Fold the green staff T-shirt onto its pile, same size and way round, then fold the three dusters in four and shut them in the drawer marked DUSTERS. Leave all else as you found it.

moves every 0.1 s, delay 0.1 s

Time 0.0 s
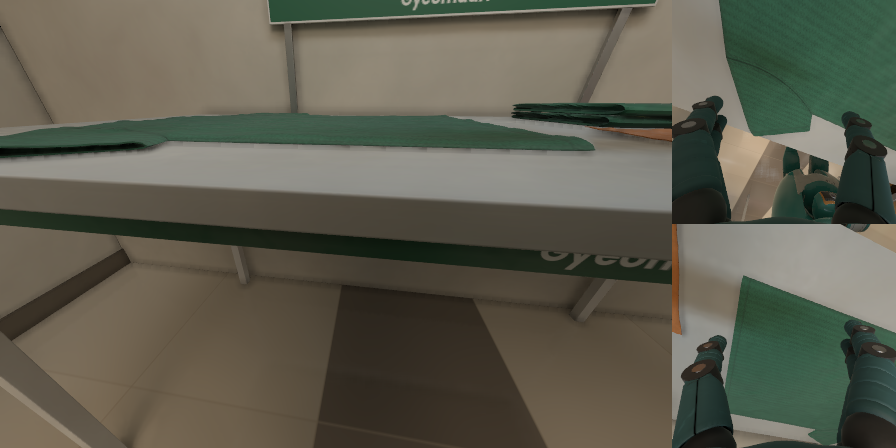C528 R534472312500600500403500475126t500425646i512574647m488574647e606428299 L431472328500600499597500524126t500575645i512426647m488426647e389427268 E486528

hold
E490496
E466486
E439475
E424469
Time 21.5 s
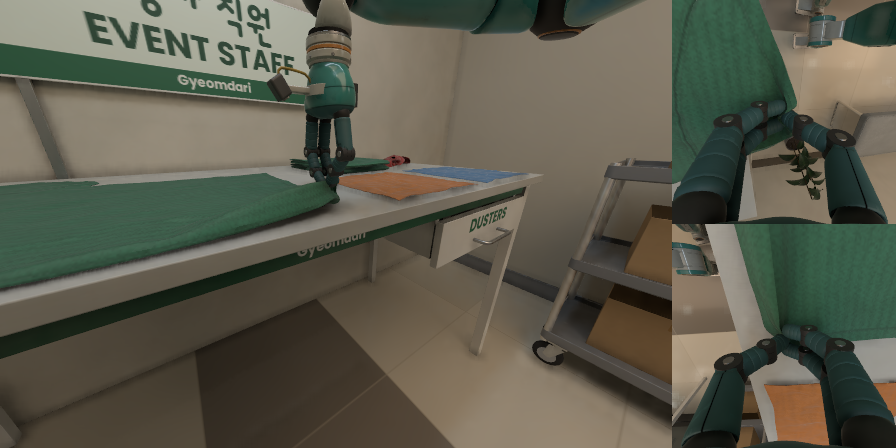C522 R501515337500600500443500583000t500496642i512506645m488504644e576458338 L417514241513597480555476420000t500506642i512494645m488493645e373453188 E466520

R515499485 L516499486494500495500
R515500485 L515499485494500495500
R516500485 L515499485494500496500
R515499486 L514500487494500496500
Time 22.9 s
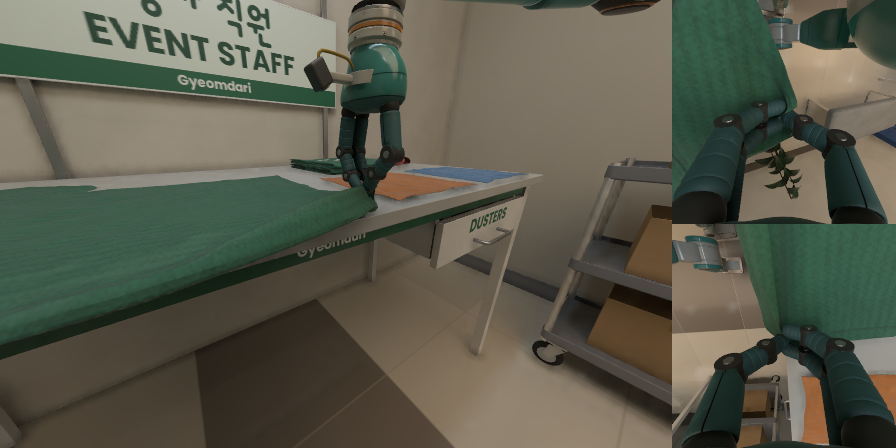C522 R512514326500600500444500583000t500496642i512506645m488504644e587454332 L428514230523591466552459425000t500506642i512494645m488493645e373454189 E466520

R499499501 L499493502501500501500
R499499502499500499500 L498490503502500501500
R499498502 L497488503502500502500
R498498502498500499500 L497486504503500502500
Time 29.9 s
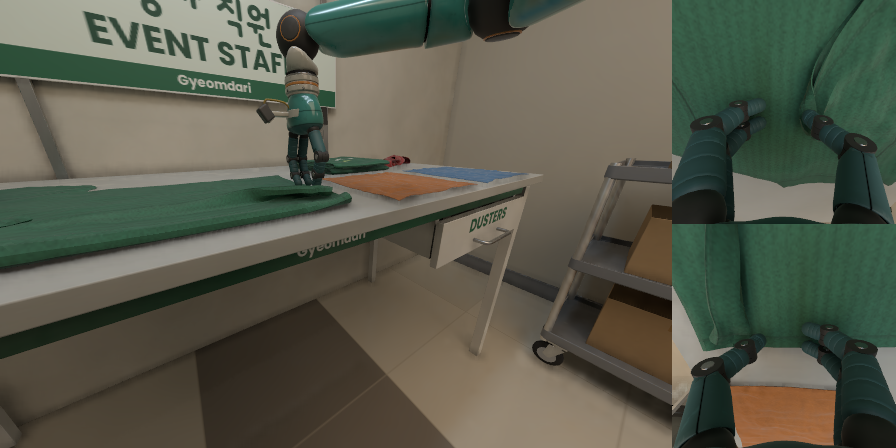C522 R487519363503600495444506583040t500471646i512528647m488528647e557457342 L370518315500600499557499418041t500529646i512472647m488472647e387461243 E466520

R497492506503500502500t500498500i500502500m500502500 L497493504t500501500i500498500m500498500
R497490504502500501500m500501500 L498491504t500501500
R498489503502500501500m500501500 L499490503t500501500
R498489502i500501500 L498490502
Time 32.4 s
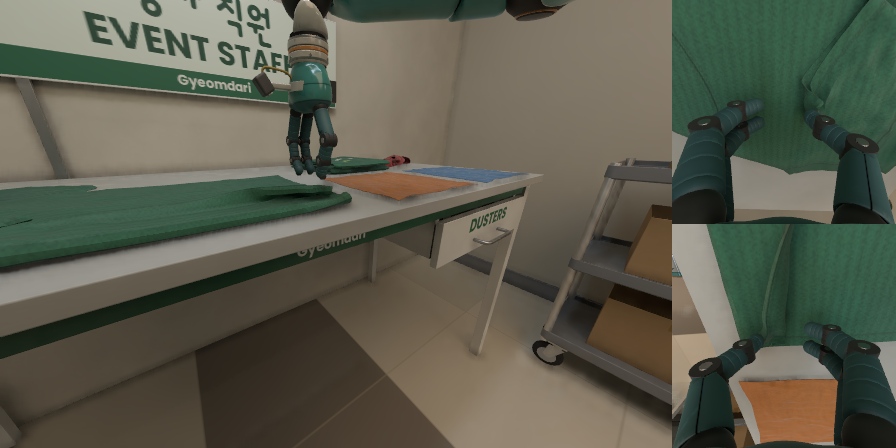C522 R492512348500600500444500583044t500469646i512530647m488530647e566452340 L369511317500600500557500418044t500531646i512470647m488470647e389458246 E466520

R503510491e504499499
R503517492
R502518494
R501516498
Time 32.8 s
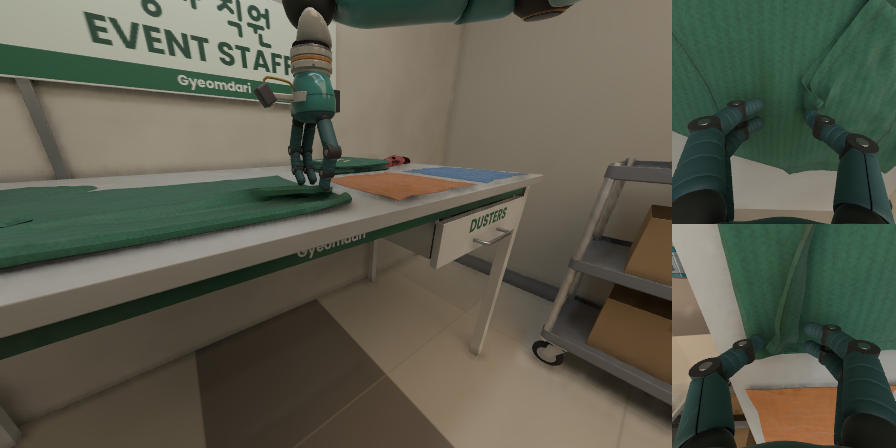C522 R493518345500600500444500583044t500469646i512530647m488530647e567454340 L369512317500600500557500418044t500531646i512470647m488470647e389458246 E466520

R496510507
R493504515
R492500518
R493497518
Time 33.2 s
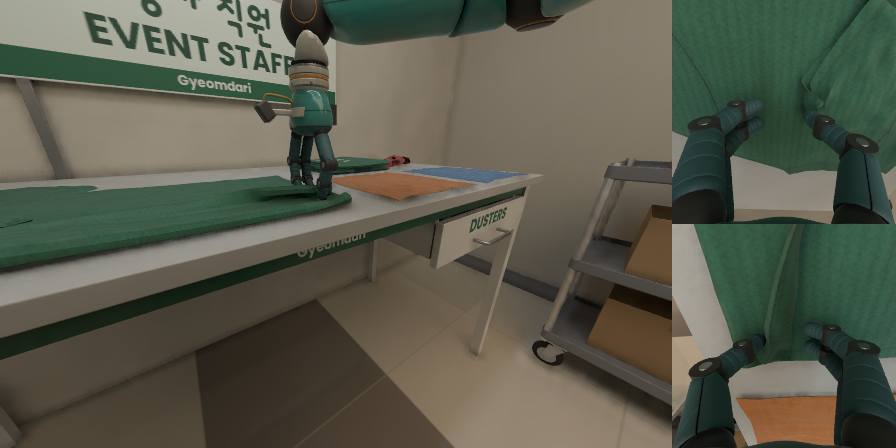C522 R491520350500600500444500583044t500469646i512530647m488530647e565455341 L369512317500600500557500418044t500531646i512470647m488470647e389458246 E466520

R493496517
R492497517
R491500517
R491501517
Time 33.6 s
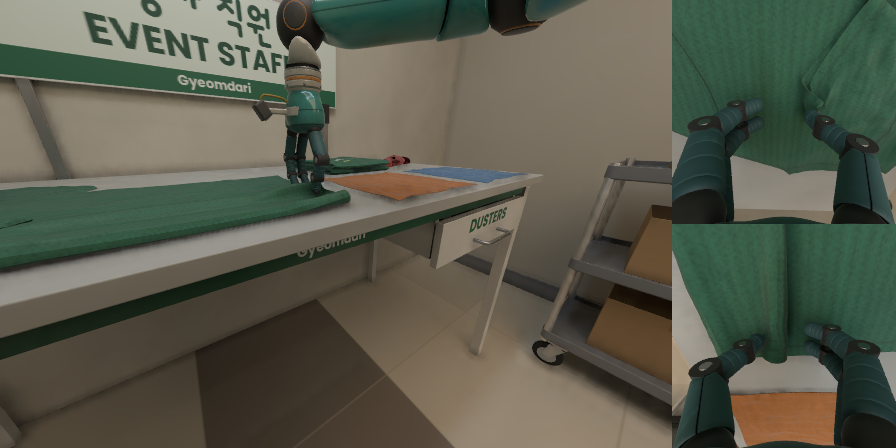C522 R487519358500600500444500583044t500469646i512530647m488530647e560456341 L369512317500600500557500418044t500531646i512470647m488470647e389458246 E466520

R491502517
R491502517
R490501517e487500501
R491500516
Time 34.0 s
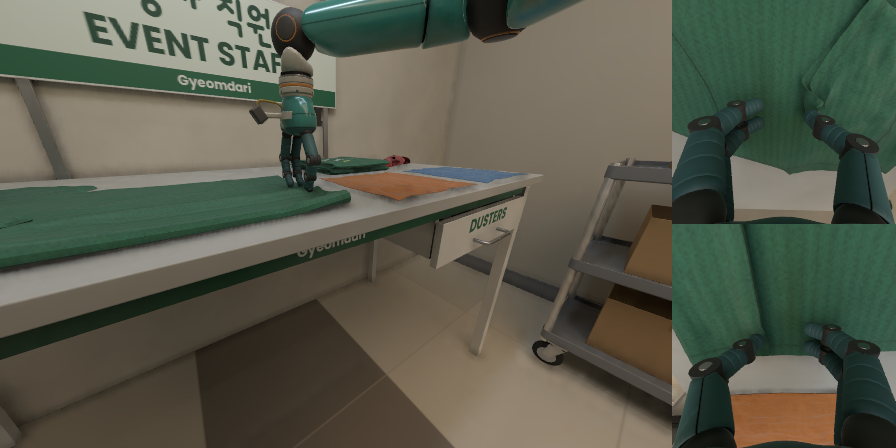C522 R483520365500600500444500583044t500469646i512530647m488530647e554458342 L369512317500600500557500418044t500531646i512470647m488470647e389458246 E466520

R493497512
R495495508
R496491506
R497488505
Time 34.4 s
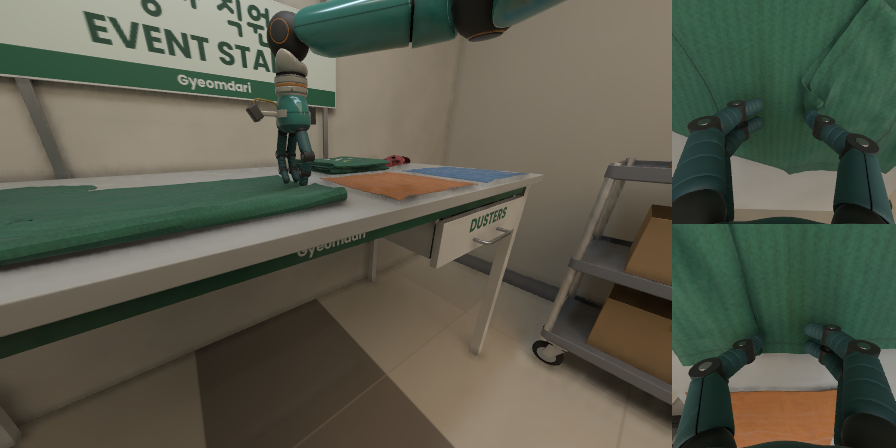C522 R481517369500600500444500583044t500469646i512530647m488530647e551457342 L369511317500600500557500418044t500531646i512470647m488470647e389458246 E466520

R497487503
R498487502
R499487502
R499488501
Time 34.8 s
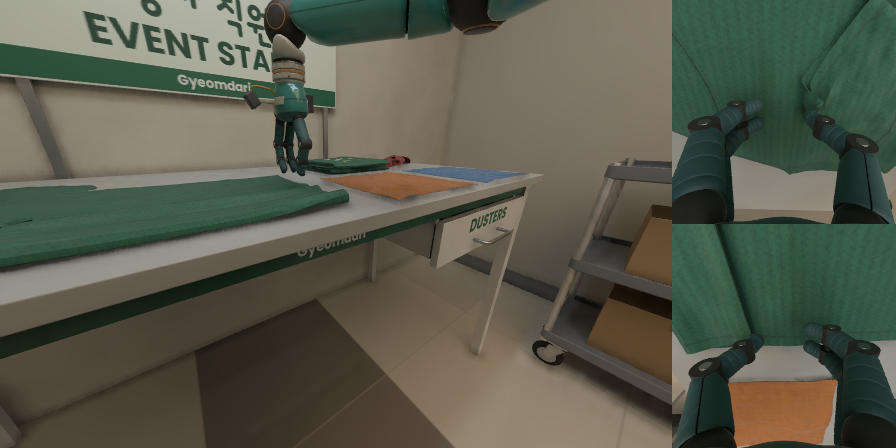C522 R480511370500600500444500583044t500469646i512530647m488530647e549455342 L369511317500600500557500418044t500531646i512470647m488470647e389458246 E466520

R499491500
R500493500
hold
hold
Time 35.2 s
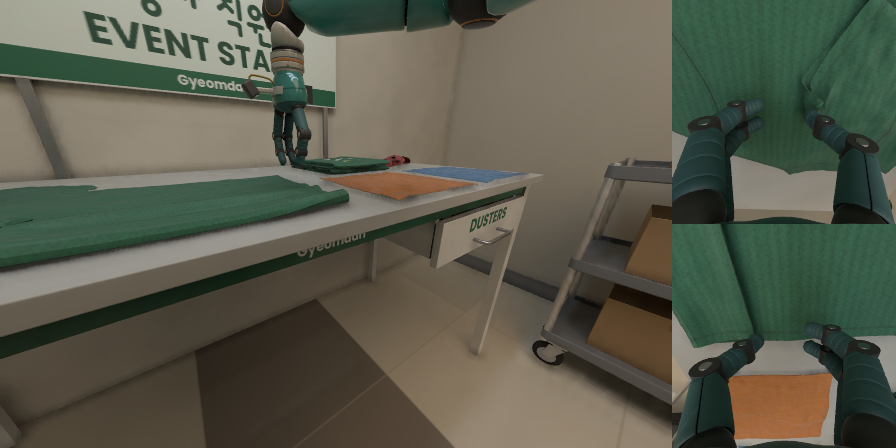C522 R480509370500600500444500583044t500469646i512530647m488530647e549454342 L369511317500600500557500418044t500531646i512470647m488470647e389458246 E466520

R500500500
hold
B501500500
B508501496
B521504488
B536507479
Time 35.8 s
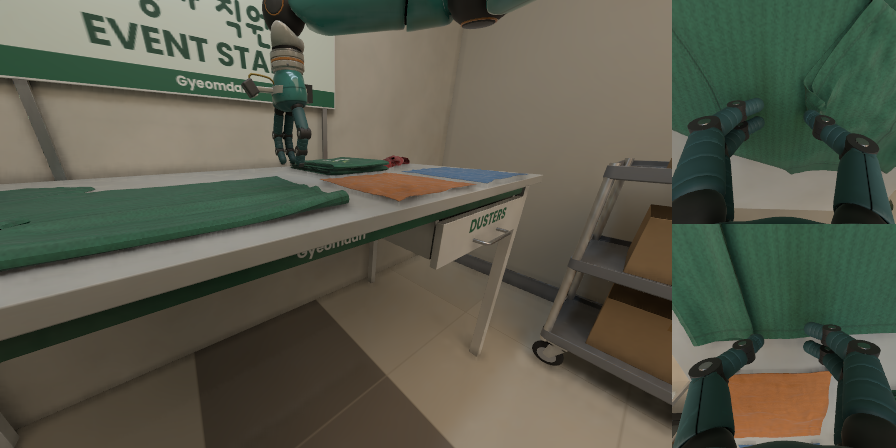C521 R480508372500600501445499583044t500469646i512530647m488530647e548454344 L368511320499600500556500417044t500531646i512470647m488470647e387458249 E466520

B548509473
B555510470
B558510468
B556509469
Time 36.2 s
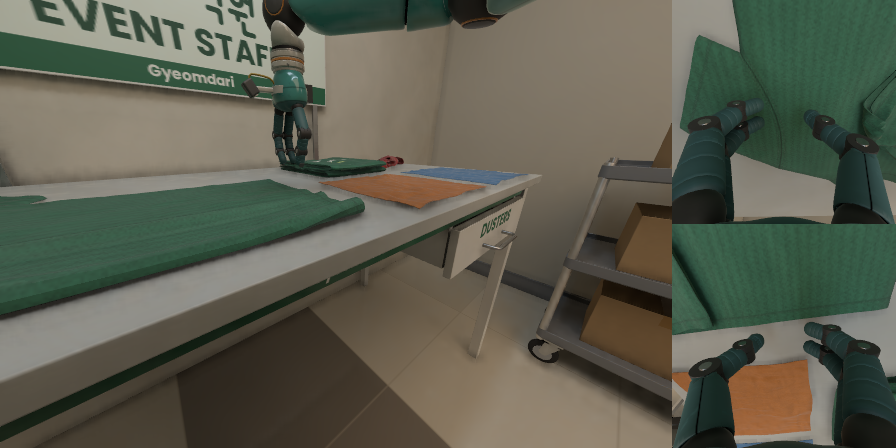C519 R475508377500600500445500584044t500469646i512530647m488530647e544454348 L363511326500600500555500417044t500531646i512470647m488470647e382458254 E466520

B549508472
B539507478
B526505485
B511502493
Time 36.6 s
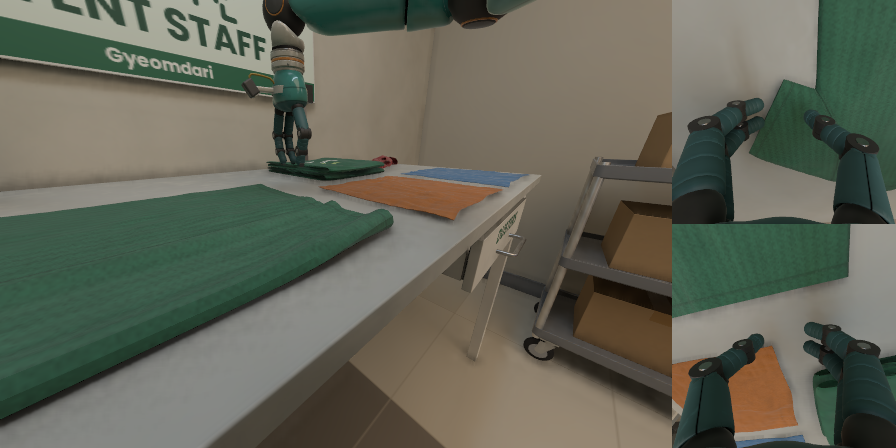C521 R482509371500600500445500583044t500469646i512530647m488530647e552454341 L371512319500600499556499417044t500531646i512470647m488470647e391458247 E466520

hold
hold
hold
hold
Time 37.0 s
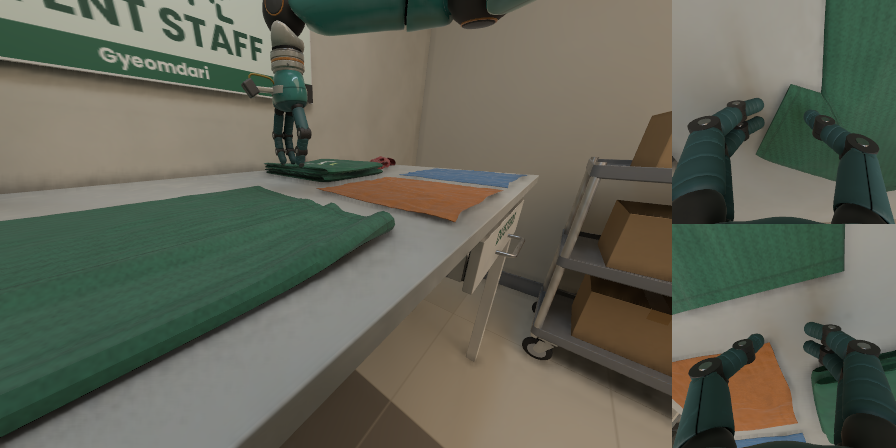C520 R478508369500600500444500583044t500469646i512530647m488530647e547453340 L368510316500600500556500417044t500531646i512470647m488470647e387457245 E466520

hold
hold
hold
hold
R494501500500499500500 L494501497500499500500
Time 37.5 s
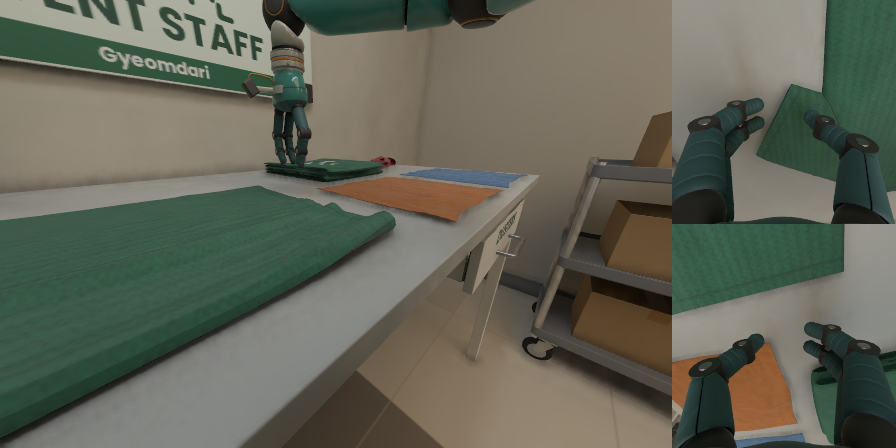C520 R478508369500600500444500583044t500469646i512530647m488530647e548453340 L367511316500600500556500417044t500531646i512470647m488470647e388457245 E466520

R487503500500497500500 L488501493500498500500
R478505501500496500500 L481503489500496500500
R472506501500495500500 L476503486500495500500
R469506501500494500500 L473504485500494500500
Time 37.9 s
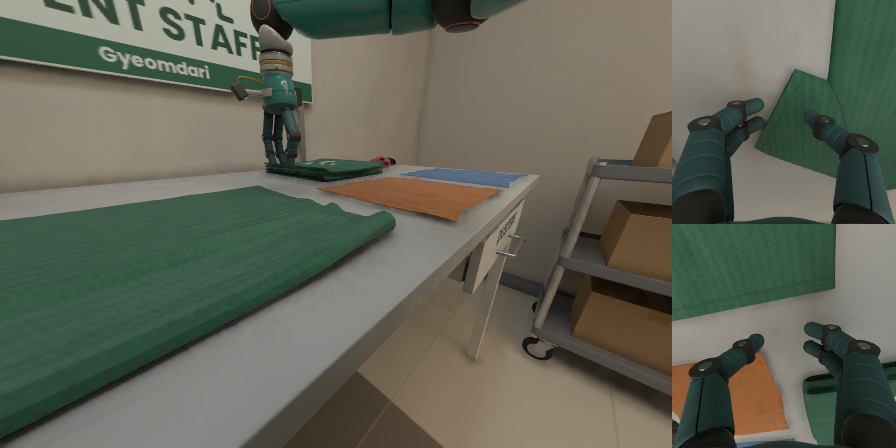C520 R470510369500600500440500580044t500469646i512530647m488530647e539455340 L360512312500600500561500420044t500531646i512470647m488470647e385458242 E466520

R469506501500494500500 L473503485500494500500
R470507501500494500500 L473503484500494500500
R471506501500494500500 L474503485500495500500
R476505501501495500500 L479503488500496500500
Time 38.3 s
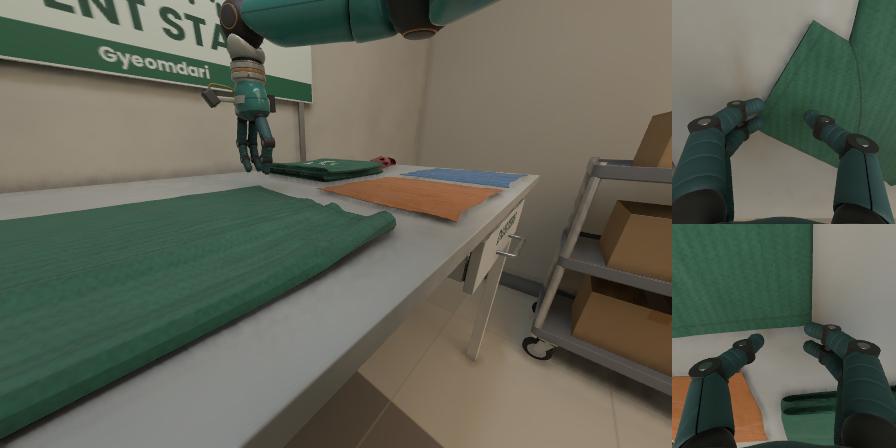C520 R457512370500600499433501574044t500469646i512530647m488530647e524458337 L349513305500600500567500426044t500531646i512470647m488470647e384459240 E466520

R483503500501497500500 L485502492500497500500
R492502500 L492501496
L498500499
hold
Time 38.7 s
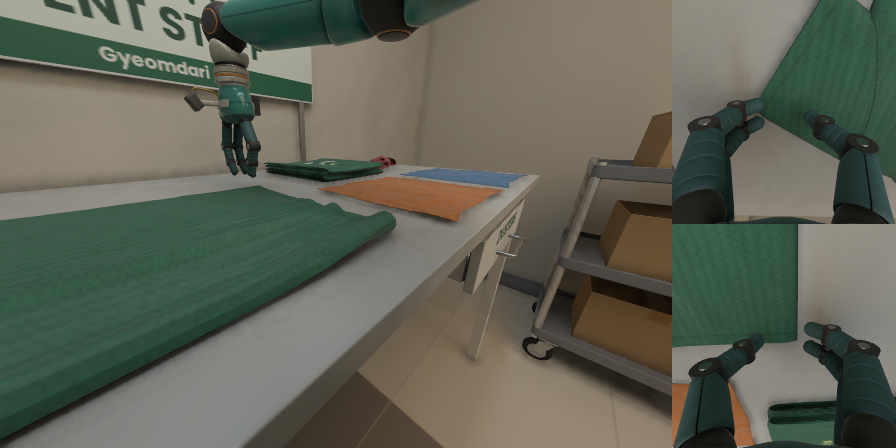C520 R452513370500600500431500572044t500469646i512530647m488530647e519458336 L344514303500600500569500428044t500531646i512470647m488470647e384459240 E466520

R500500500
L500500500
R499503500 L500503500
R499506500 L500506500
R500510500 L499509500
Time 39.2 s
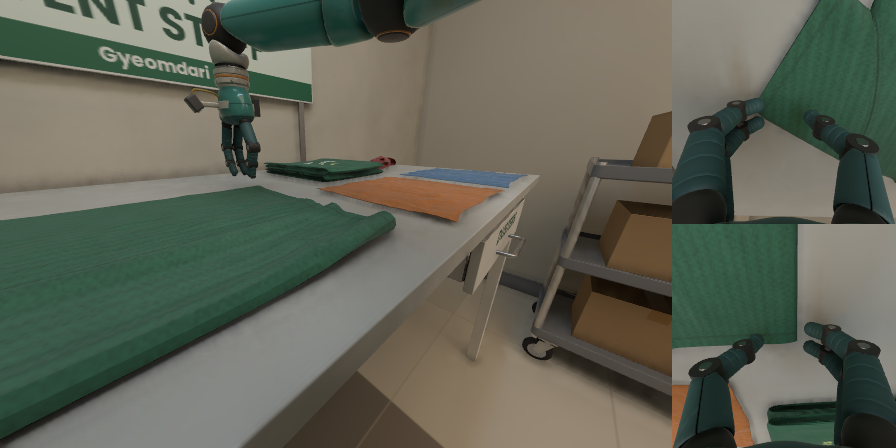C520 R452515370500600500431500572044t500469646i512530647m488530647e518459336 L344515303500600500569500428044t500531646i512470647m488470647e384460240 E466520

R500511501 L499511500
R500512501 L500513500
R499512500 L500512499
R499510500 L499510499
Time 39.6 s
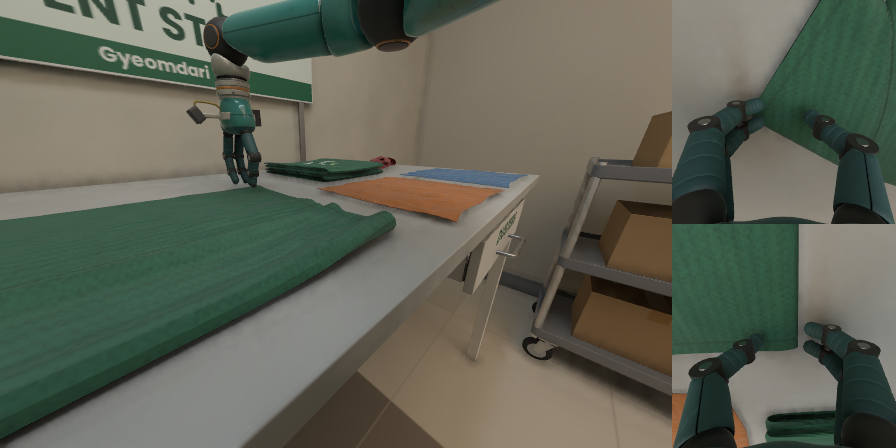C520 R452520370500600500431500572044t500469646i512530647m488530647e518462336 L344520303500600499569500428044t500531646i512470647m488470647e383462239 E466520

R499508500 L499507500
L500504501
L500502500
hold
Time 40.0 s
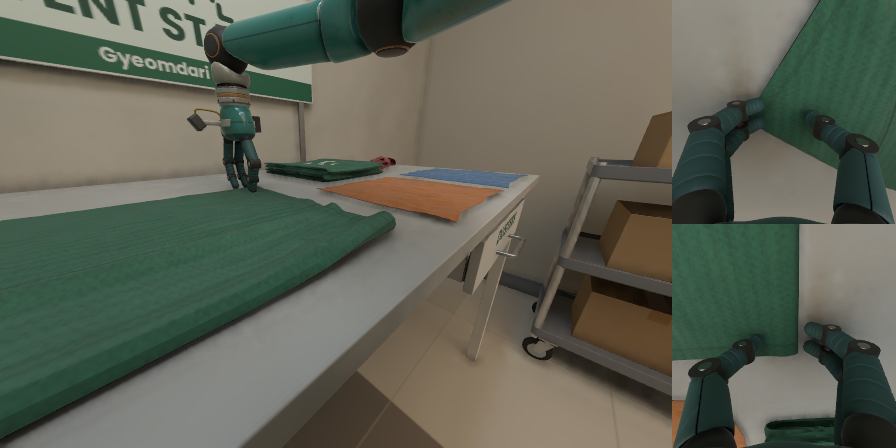C520 R451521370500600500431500572044t500469645i512530647m488530647e518463336 L344522303500600500569500428044t500531646i512470647m488470647e383463240 E466520

hold
R501502500t500501500i500499500m500499500 L501501500t500499500i500501500m500501500
R502502499t500505499i500496499m500496499e505497501 L501502499t500497500i500504500m500504500
R502502498t500503500i500496500m500497500 L501502498t500492498i500506499m500507498
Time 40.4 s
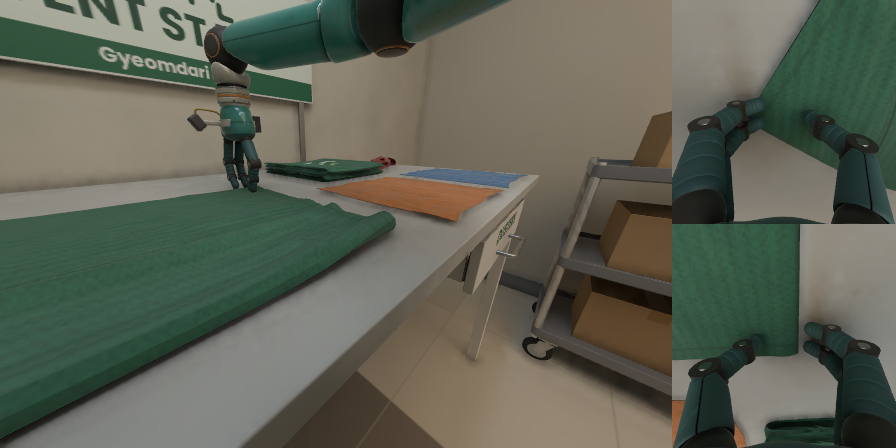C520 R452521370500600500431500572042t500470645i512529647m488529647e518462336 L344522303500600500569500428042t500530646i512471647m488471647e383463239 E466520

Rt500505499i500496499m500495499 L502502498t500483495i500513497m500513496
R501502499t500513497i500490498m500490498 Lt500475491i500519494m500519494
R502502499t500504500i500496500m500496500 L501501499t500478492i500518495m500518495
R502501499t500500501i500500501 L502500498t500487496m500512497
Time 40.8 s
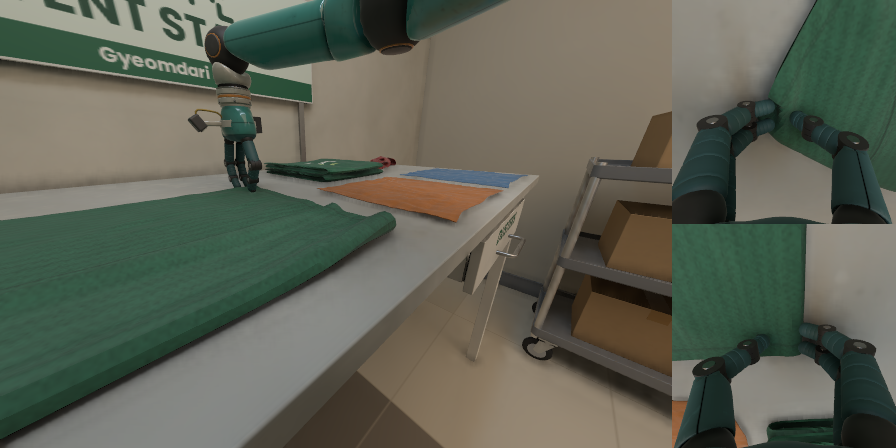C520 R453522369500600500431500572025t500479643i512521645m488521645e520462336 L345522302500600500569500428002t500507638i512488642m488489642e382464237 E466520

R502501499t500508498i500493498m500493498 Lt500498502i500504501m500505501
R502501498t500518493i500484495m500484495 L501499499t500504504i500500502m500499502
R502501498t500522490i500481493m500481493 L502500499t500505504i500499502m500498502
Rt500517493i500485495m500485495 L502500498t500506503i500497502m500496502
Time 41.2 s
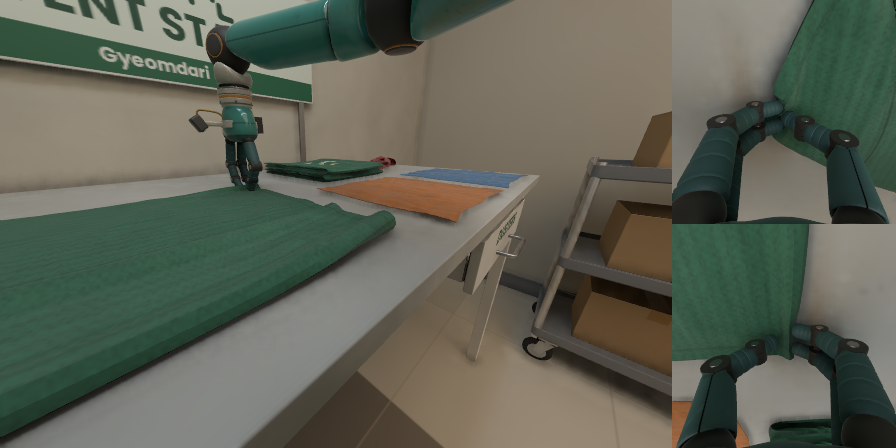C520 R453522368500600500431500572000t500493638i512510642m488509642e521462337 L346522301500600500569500428000t500507641i512490644m488491643e381463236 E466520

R501500499t500509498i500491498m500491498 L501500498t500507504i500495503m500495503
R502500498t500506499i500494499m500493499 L501500498t500508504i500494503m500494503
R502500498t500507498i500493498m500492498 L502501498t500505503i500497502m500496502
R502500498t500506498i500493498m500492498 Lt500499500i500501500m500501500
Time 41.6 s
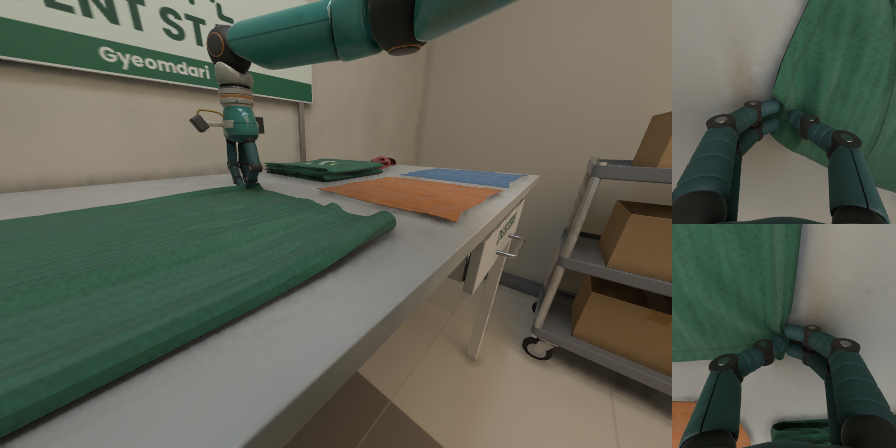C520 R454522367500600500431500572000t500495640i512508643m488508644e522462337 L346522300500600500569500428011t500514645i512486646m488486646e380463234 E466520

Rt500507497i500492498m500491497 L501502499t500493497i500505498m500505498
R501501499t500508497 L502502498t500488495i500509497m500509497
R502501499t500511495i500489496m500489495 L502501498t500485492i500512495m500512495
R502501498t500514493i500487494m500487494 L502500498t500482491i500515494m500515494
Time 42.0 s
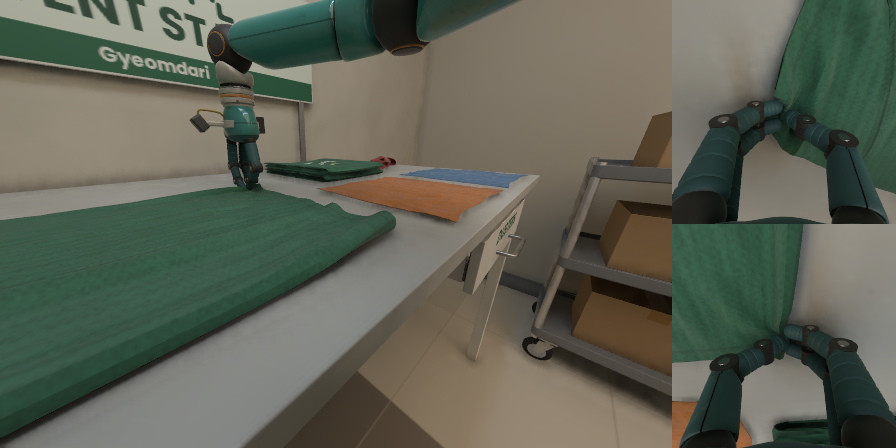C520 R455522367500600500431500572000t500495641i512508644m488508644e523462338 L347522300500600500569500428000t500505641i512492644m488494643e379463232 E466520

R502501498t500515493m500486494 Lt500485492i500514494m500512495
Rt500515492i500486493m500485493 L501501499t500485492i500515494m500509496
R501501499t500515492 L501501499i500516493m500508496
R501501499t500516491i500485493m500484492 L501500499t500485491m500509496
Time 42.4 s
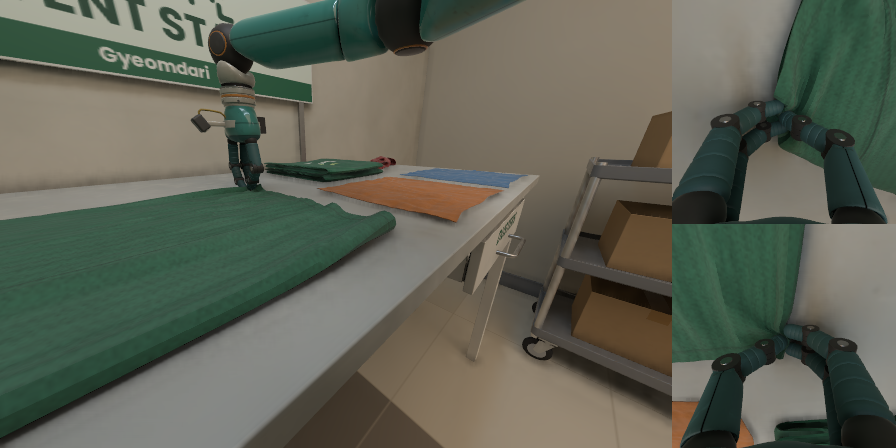C520 R455522366500600500431500572000t500495641i512508644m488508645e524462338 L348522299500600500569500428000t500503641i512492645m488498642e378463231 E466520

hold
hold
L500501500t500484491i500517493
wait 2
Li500517492m500510495
Lt500483490
R500500500 L500500500
R500499500 L500497500i500518492
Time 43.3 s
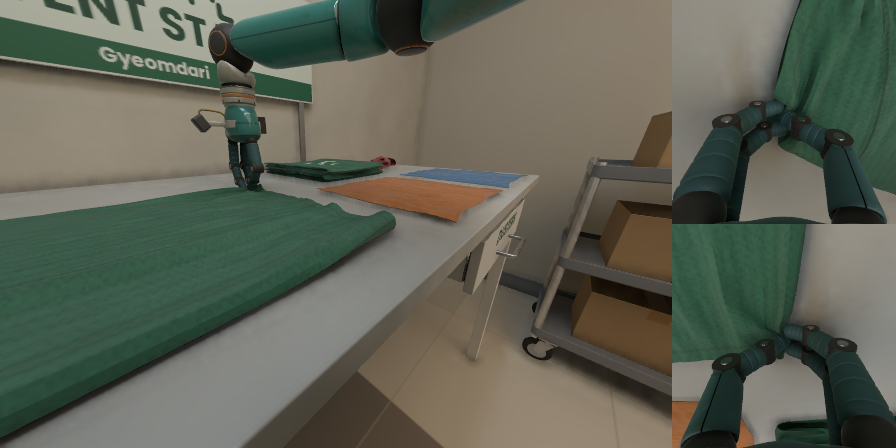C520 R455522366500600500431500572000t500495641i512508644m488508645e525462338 L348522299500600500569500428000t500503642i512492645m488499642e378463231 E466520

R501497499 L500494500
R501494499 L501491499
R501492499 L501488499m500510495
R501491499 L502485498
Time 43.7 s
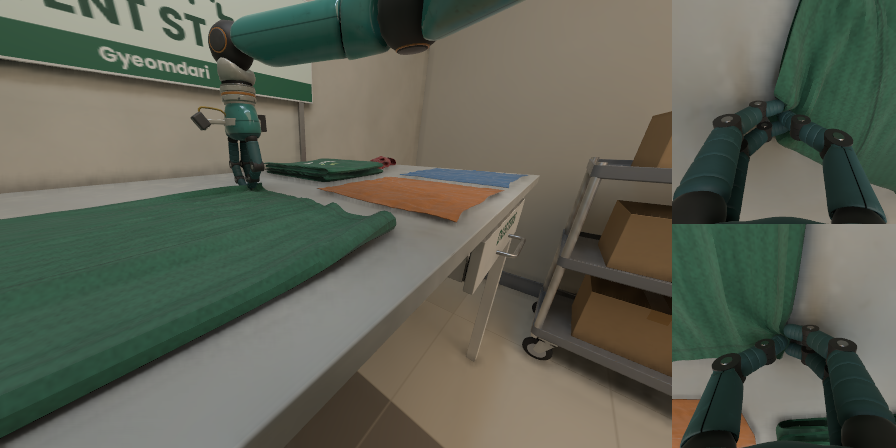C520 R456520366500600500431500572000t500495641i512508644m488508645e525461338 L348519299500600500569500428000t500503642i512492645m488499642e378461231 E466520

R502491499 L502483498i500518491
R502491498 L503481497
R502492497501500501500 L504479496
R503492496 L506476494
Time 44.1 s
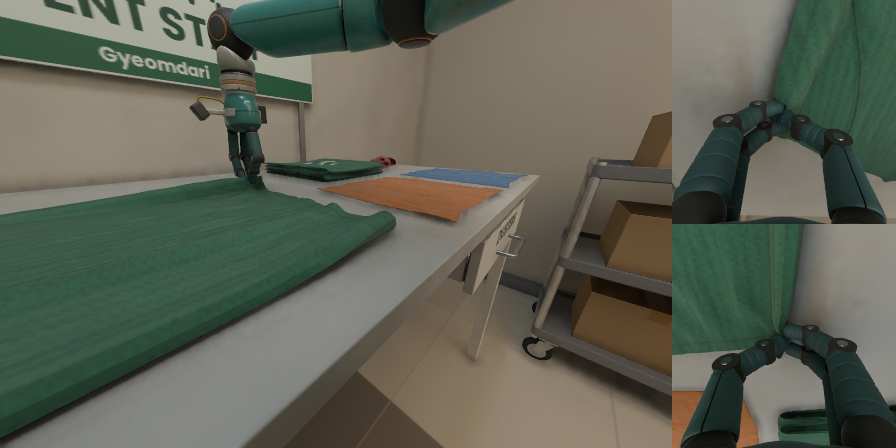C520 R456516365500600500431500572000t500495641i512508644m488508645e527459338 L349512298500600500569500428000t500503642i512492645m488499643e378457229 E466520

R504491496501500502500 L508475491
R505491496502500502500 L511474489
R505492495502500502500 L513473487
R505492494502500502500 L514474485
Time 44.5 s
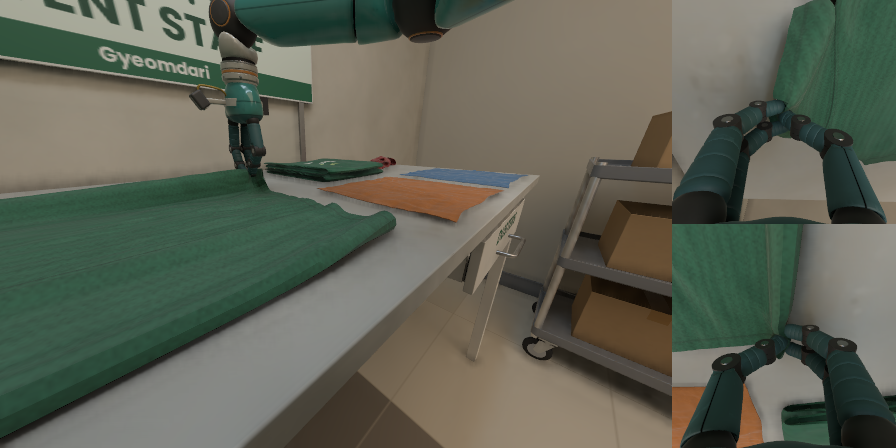C520 R458512363497600503431496572000t500495641i512508644m488508645e532457339 L354499293500600500569500428000t500503642i512492645m488499643e376452223 E466520

R506492494503500503500 L515476484
R507493493503500503500e516492502 L517478482
R508494493503500503500 L519479481e497489478
R508495492503500503500 L520483479e497490477
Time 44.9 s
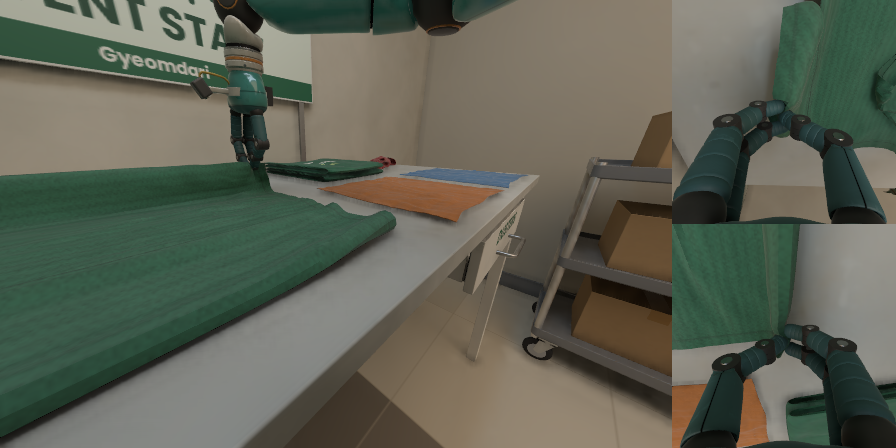C520 R461510360493600507431490572000t500495641i512508644m488508645e539454340 L360490286500600500569500428000t500503642i512492645m488499643e374447214 E466520

R508495492503499503500 L521486479e498490477
R508498492503500503500 L521490478e498493477
R508497492503500504500 L522490477e498495477
R509497491504500504500 L523491477
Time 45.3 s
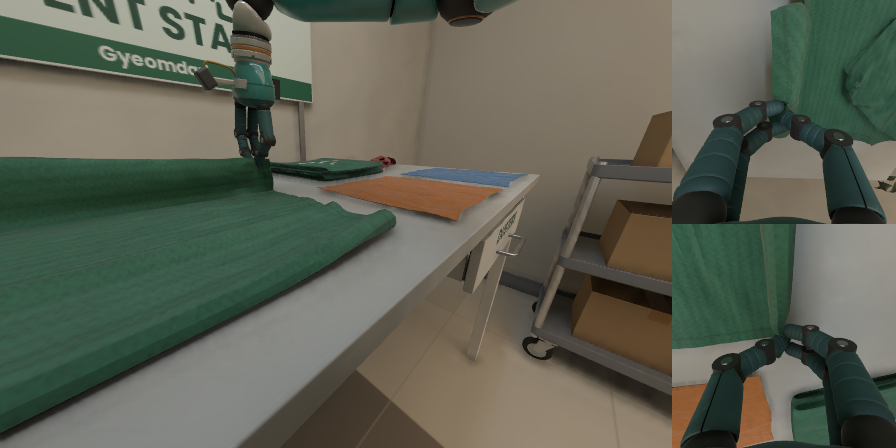C520 R464507357488599512432483571000t500495641i512508644m488508645e546452340 L369484277500600500569500428000t500503642i512492645m488499643e373444203 E466520

R509499491504500503500 L523495476
R509499491503500503500 L523497476
R509500491503500504500 L522500476
R508501491504500504500 L523503477
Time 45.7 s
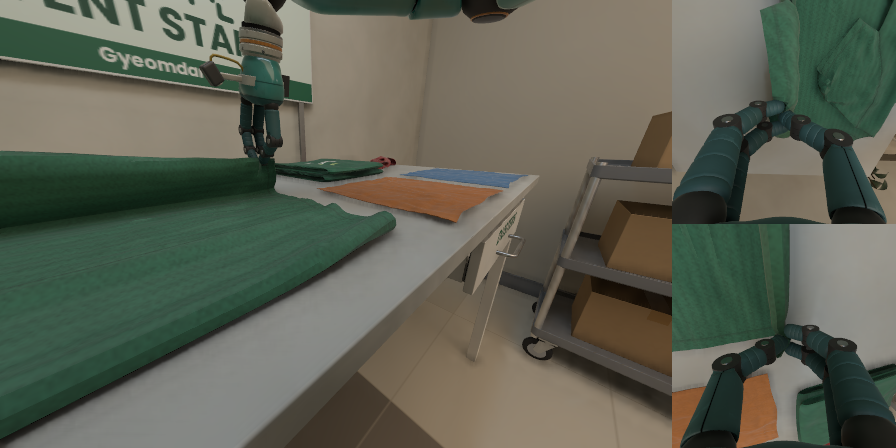C520 R468507353483597518433476570000t500495641i512508644m488508645e554452340 L379483266500600500569500428000t500503642i512492645m488499643e373443194 E466520

R508502491504500503500 L523506477
R508503491504500503500 L522508477
R509504492504500504500 L522509477
R508504492503500504500 L521511478
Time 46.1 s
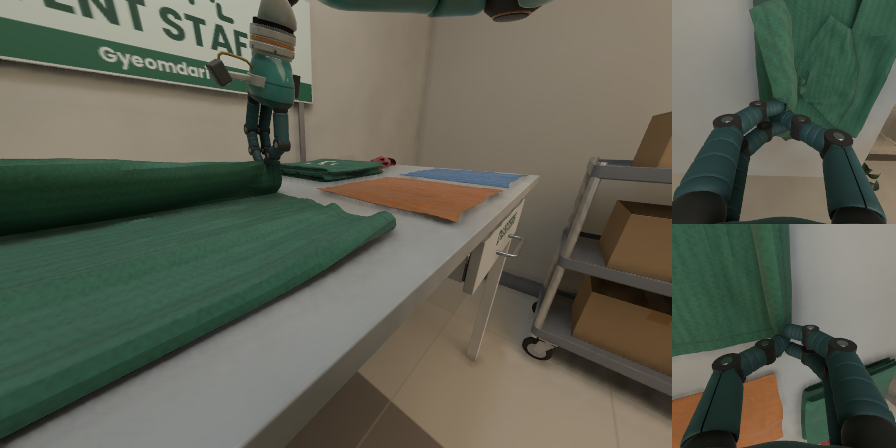C520 R471508349478595524434468568000t500495641i512508644m488508645e560452339 L389485256500600500569500428000t500503642i512492645m488499643e374443184 E466520

R508505492502500503500 L521514479
R507506492502500502500 L520518480
R507507493503500502500 L518520481
R507508494503500502500 L516522482
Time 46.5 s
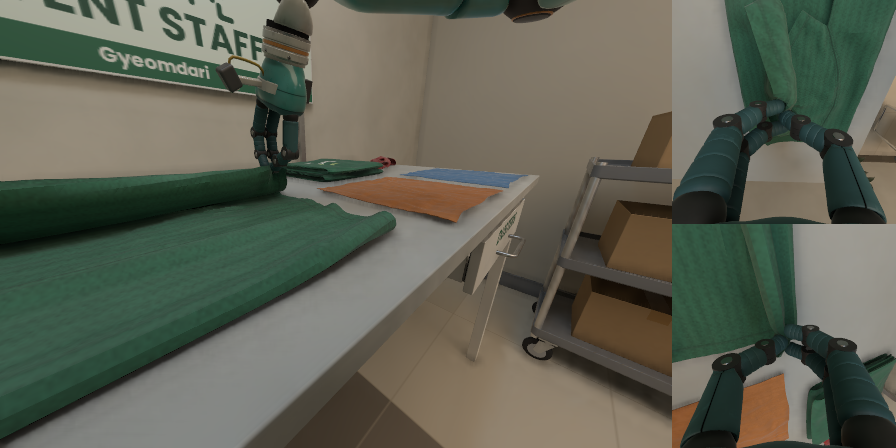C520 R475511346474592527436462567000t500495641i512508644m488508645e565453338 L398492247500600500569500428000t500503642i512492645m488499643e375444176 E466520

R506508494502500502500 L515523484499500499500
R505507494501500502500 L513524486498500498500
R505508495501500501500 L511523489498500497500
R504508496501500501500 L509522491
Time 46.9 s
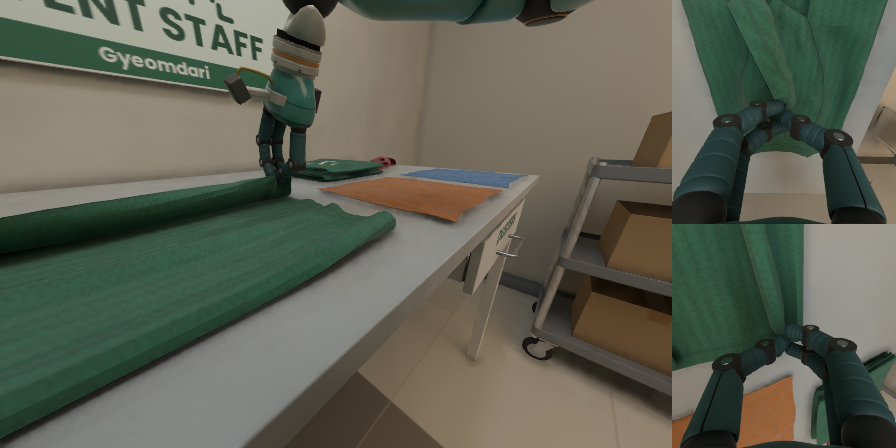C520 R477514343471591530437458565000t500496641i512508644m488508645e568454338 L404502240502600498569497428000t500503642i512492645m488499643e376445172 E466520

R503507497501500501500 L507521492498500498500
R502506498 L506519494
R502505498 L504517496498500498500
R502504499 L503514497
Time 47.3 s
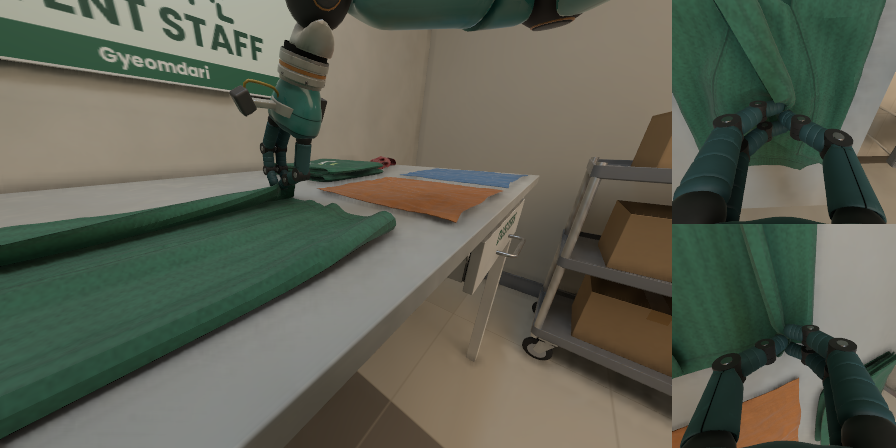C520 R478517342470590531437457565000t500496641i512508644m488508645e569455338 L407511237504600495569494428000t500503642i512492645m488499643e376446172 E466520

R501504499 L502512498499500499500
R501503499 L502510499
R500502499 L501508499499500499500
L500505499
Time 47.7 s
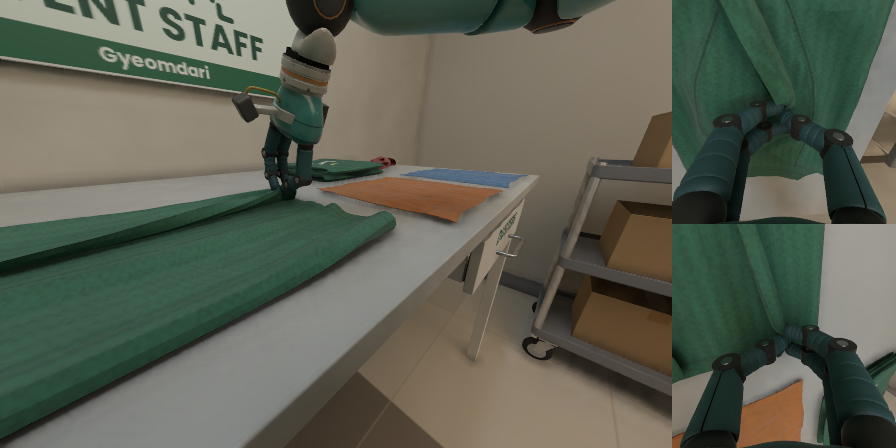C520 R479518342470590531438457565000t500496641i512508644m488508645e569456338 L408516236506600494569492428000t500503642i512492645m488499643e375448173 E466520

R500501500
Lm500510495
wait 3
Rt500514493i500486494m500485494
R500500500499500499500t500511495i500489495m500488495 Lt500489494i500513494m500506497
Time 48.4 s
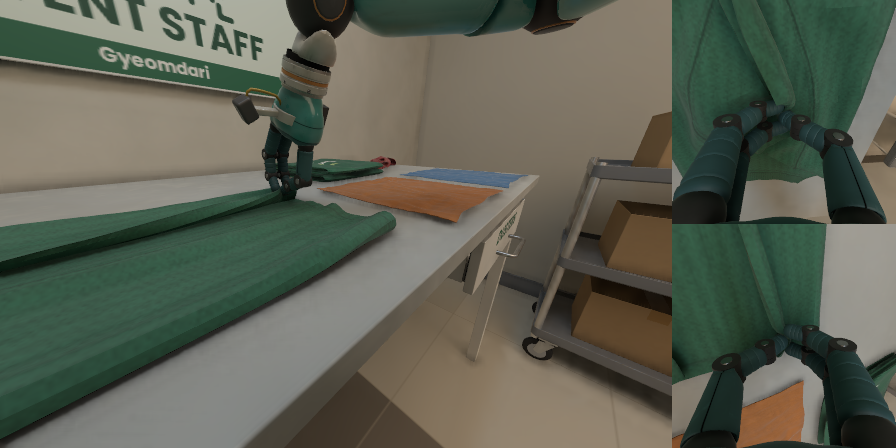C520 R479518342470590531437457565000t500495641i512508645m488508645e569456338 L408517236506600493569491428000t500503642i512492645m488499643e375448173 E466520

R500500500498500498500t500509496i500490496m500489496 Lt500501500i500503498m500496501
R500500499498500498500t500505498i500493498m500493497 L501501500499500499500t500510504i500496501m500489504
R501500499497500497500t500496501i500502500m500501499 L501501499t500512504i500494501m500488503
R501500499497500497500t500489503i500507501m500507501 L502501499499500499500t500515503i500491501m500488502
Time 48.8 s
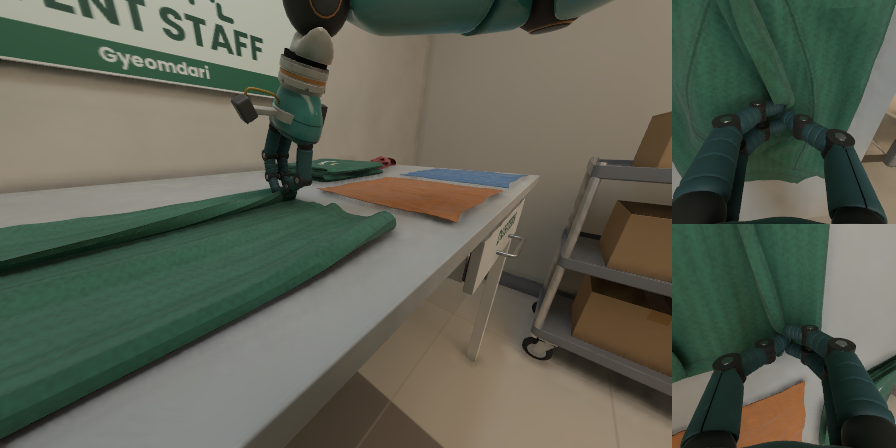C520 R479519341473592528436461566000t500494642i512508645m488508645e568455338 L409517236507599492569490428003t500510645i512490646m488491646e375448173 E466520

R501500498497500497500t500489503i500507501m500507501 L502500498t500507501i500495501m500494501
R502500497496500496500t500487503i500510502m500511502 L503500498499500499500t500506500i500494500m500493501
R503500497496500496500t500494501i500506501m500506501 L503501497499500499500i500496500
R504500496496500496500t500493500i500508500m500508500 L504501497499500499500t500506500i500493500m500493500
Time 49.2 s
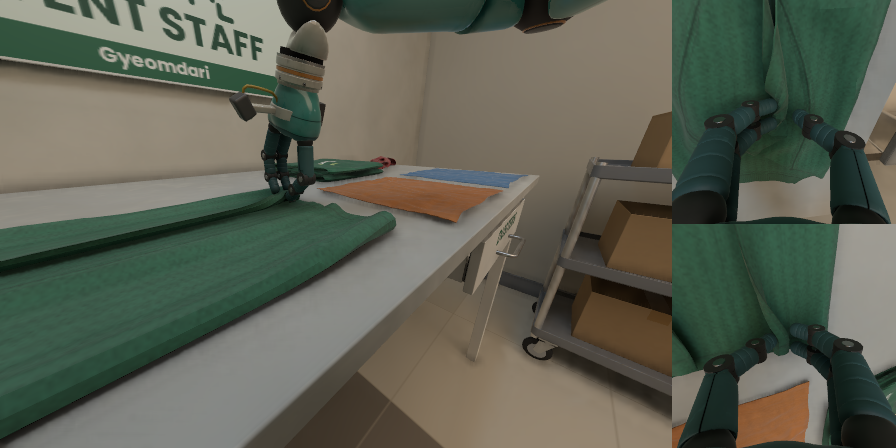C520 R480519340478595523434468568019t500481646i512517647m488517647e566455338 L410517235508599491569488428020t500519646i512483647m488483647e375448173 E466520

R504500496496500496500t500497500i500504500m500504500 L505500497498500498500t500503500i500496500m500496500
R504501495495500496500t500495500i500505500m500505500 L506500496497500497500t500504500i500495500m500495500
R505501494494500495500t500496500i500504500m500504500 L507500494496500496500t500503500m500496500
R507500492494500494500i500504500e497495500 L510501492494500495500t500503500i500497500m500496500e499498504
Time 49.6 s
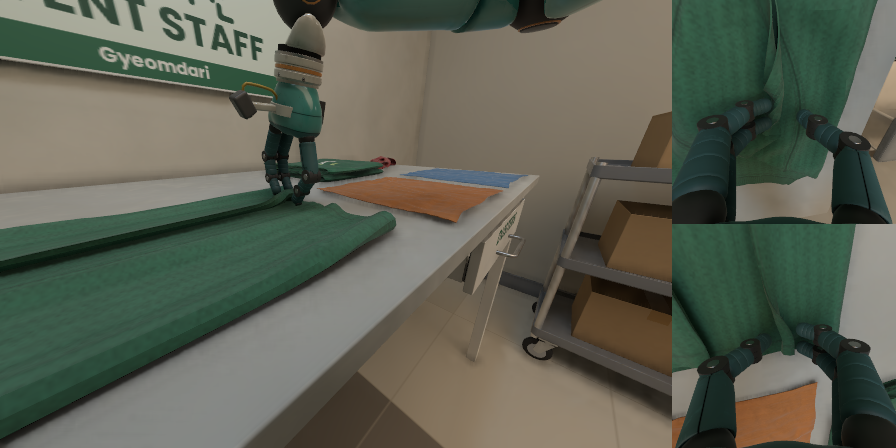C520 R482519338485598516432478570030t500476645i512523647m488523647e565455339 L412517233512598487568482429030t500524646i512477647m488477647e375448174 E466520

R508500490495500495500t500497500i500504500m500503500 L512501491493500494500t500503500i500497500
R509500489495500495500 L513500490494500494500i500498500
R510500489494500494500t500497500i500503500m500503500 L512500489494500494500
R511499489494500494500 L511500490494500494500
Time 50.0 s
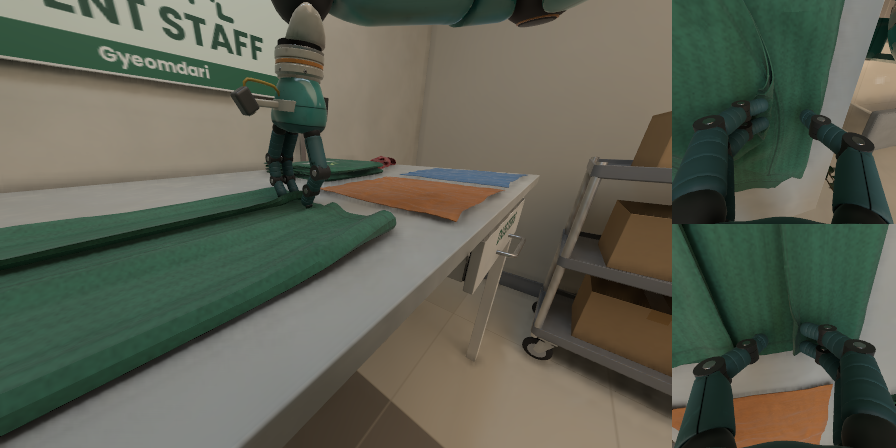C520 R486519333493599508431489571036t500473645i512526647m488526647e564453338 L418517229521595478566470431035t500527646i512475647m488475647e374448175 E466520

R511499489494500494500t500498500i500502500m500503500 L511500491495500495500m500499500
R509499490495500496500 L508499494496500496500
R507498493496500497500t500498500i500501500 L505498497t500501500i500499500m500499500
R505496495498500498500i500501500m500501500 L502496499
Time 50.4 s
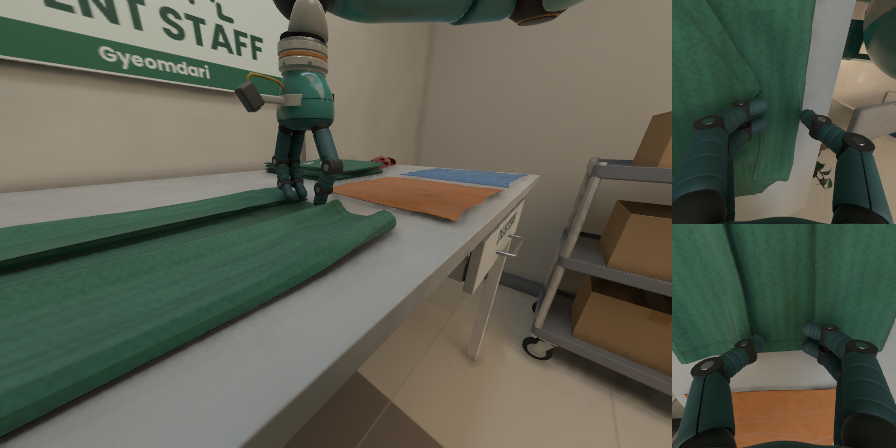C520 R491518329499600500430499572040t500471645i512528647m488528647e565453338 L421516226526593473564462433036t500527646i512474647m488474647e374448176 E466520

R504492496i500501500m500501500 L501492500t500501500m500499500
R504489496t500499500i500501500 L500489501501500501500i500499500
R503487497t500499500i500501500m500501500 L500487502t500501500i500499500m500499500
R502486497i500501500m500501500 L499487502501500501500m500499500
